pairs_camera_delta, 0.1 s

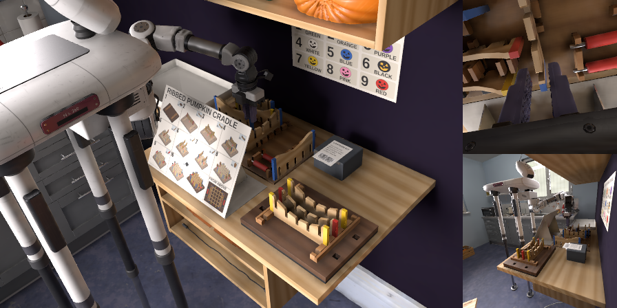R 66 -127 1587, 11 78 62, 68 39 -62, 20. Base. Camera 1034, -11 -78 -62

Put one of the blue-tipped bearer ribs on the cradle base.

position x=-7 y=+27 z=+18 rotation rx=-0.1 ry=-0.3 rz=-0.2
